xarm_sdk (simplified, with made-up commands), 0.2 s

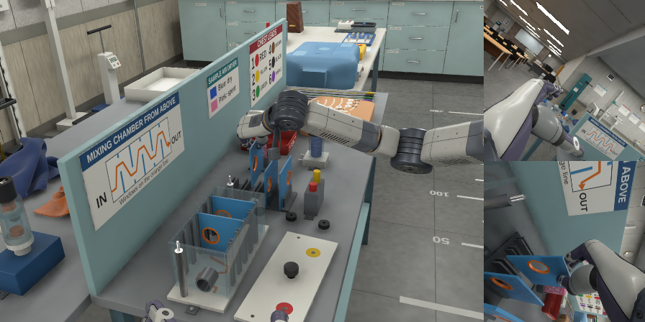R 598 -569 168, -7 -65 -76, 98 -19 8, 0, tips 15 40 124, 25 53 125, 7 54 125, -10 40 58, -21 40 53. L 563 233 367, 35 -94 -3, -90 -32 -31, 96, tips 15 12 123, 21 -106 124, 4 -106 125, -13 -107 122, -28 -104 102. Base. Camera 501 525 674, 11 -89 -45, -99 -10 -4
right.set_servo_cartesian([597.6, -568.7, 168.0, 174.1, 40.3, 75.0])
right.set_gripper_position(0)
right.move_thumb(15.1, 40.4, 124.0)
right.move_index(24.5, 52.9, 125.3)
right.move_middle(6.9, 54.3, 125.0)
right.move_ring(-9.6, 40.4, 57.8)
right.move_little(-21.0, 39.5, 52.9)
left.set_servo_cartesian([563.4, 233.4, 367.5, -96.4, -71.9, -153.5])
left.set_gripper_position(850)
left.move_thumb(15.0, 12.0, 123.1)
left.move_index(21.1, -105.6, 124.2)
left.move_middle(4.0, -106.2, 125.3)
left.move_ring(-12.6, -106.9, 121.5)
left.move_little(-28.1, -104.4, 102.2)
base.move(0.0, 0.0, 0.0)

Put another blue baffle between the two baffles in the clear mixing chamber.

right.set_servo_cartesian([599.5, -556.4, 204.5, 173.7, 41.0, 84.2])
right.move_thumb(19.1, 66.4, 112.0)
right.move_index(20.9, 40.8, 119.9)
right.move_middle(5.5, 42.9, 118.9)
right.move_ring(-9.5, 41.0, 56.9)
right.move_little(-21.0, 40.5, 51.2)
left.set_servo_cartesian([563.2, 233.4, 367.6, -96.4, -71.9, -153.5])
base.move(0.0, -0.1, 0.0)
